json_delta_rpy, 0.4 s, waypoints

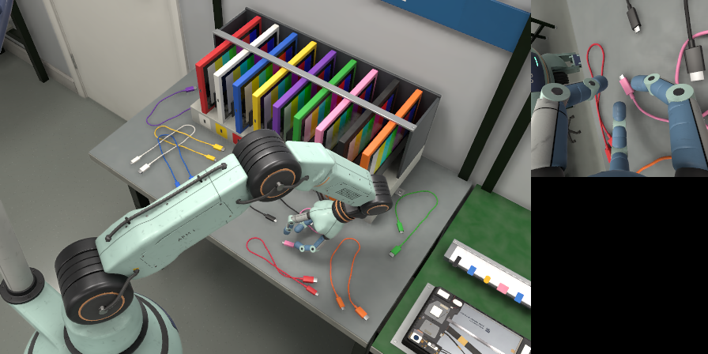R 427 -139 46, -37 56 -74, 44 -59 -67, 33, tips 0 -24 146, 21 12 146, -22 12 146. Base. Camera -185 -526 1205, 48 38 -79, 61 -79 -1

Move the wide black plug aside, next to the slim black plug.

{"arm": {"position": {"x": 14.4, "y": 9.5, "z": 15.9}, "rotation": {"roll": 1.8, "pitch": -1.5, "yaw": -23.6}, "grip": 0.24, "thumb": {"thumb_x": 0.0, "thumb_y": -0.1, "thumb_z": 0.0}, "index": {"index_x": 0.3, "index_y": 0.1, "index_z": 0.5}, "middle": {"middle_x": -0.3, "middle_y": 0.3, "middle_z": 0.7}}}
